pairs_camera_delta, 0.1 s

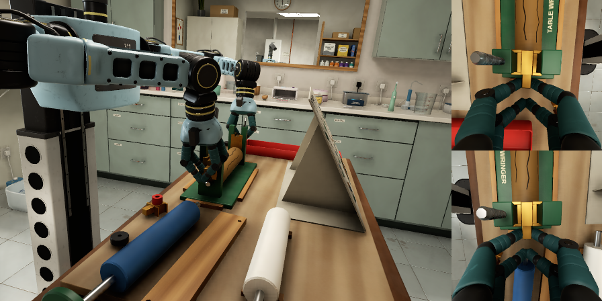R -47 49 677, 3 89 46, 96 11 -26, 7, tips 19 -11 130, 19 12 130, -19 5 130, -19 -5 130. L 51 -40 1008, -9 99 7, -96 -10 24, 7, tips 18 11 130, 19 -12 130, -19 -6 130, -19 3 130. Base. Camera 340, 6 -96 -28

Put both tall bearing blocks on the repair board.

R: position x=+2 y=-25 z=-7 rotation rx=+0.2 ry=+0.1 rz=-0.1 grip=-7 thumb thumb_x=+0 thumb_y=+27 thumb_z=-16 index index_x=+0 index_y=-38 index_z=-28 middle middle_x=+0 middle_y=-36 middle_z=-31 ring ring_x=+0 ring_y=+37 ring_z=-31 | L: position x=+2 y=-25 z=-7 rotation rx=-0.3 ry=-0.1 rz=+0.0 grip=-7 thumb thumb_x=+0 thumb_y=-27 thumb_z=-16 index index_x=+0 index_y=+38 index_z=-28 middle middle_x=+0 middle_y=+36 middle_z=-30 ring ring_x=+0 ring_y=-36 ring_z=-31
